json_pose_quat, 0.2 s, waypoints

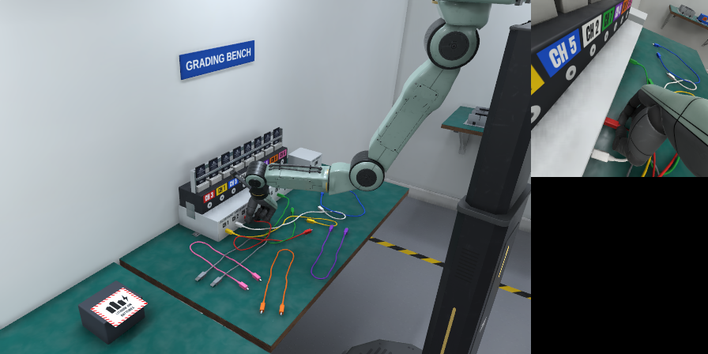R 592 169 18, 24 27 -93, 2 -96 -27, 0, tips 20 47 127, 25 64 130, 8 54 76, -14 52 68. Base. Camera -301 1133 860, 58 -68 -45, -75 -66 2
{"arm": {"position": [0.592, 0.169, 0.018], "rotation": [0.138, -0.983, 0.008, -0.119], "gripper": 0.000, "thumb": [0.020, 0.047, 0.127], "index": [0.025, 0.064, 0.130], "middle": [0.008, 0.054, 0.076], "ring": [-0.014, 0.052, 0.068]}, "base": [0.000, 0.000, 0.000]}

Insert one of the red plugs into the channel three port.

{"arm": {"position": [0.598, 0.172, 0.019], "rotation": [0.140, -0.983, 0.003, -0.119], "thumb": [0.027, 0.073, 0.110], "index": [0.031, 0.038, 0.111], "middle": [0.008, 0.053, 0.077]}}
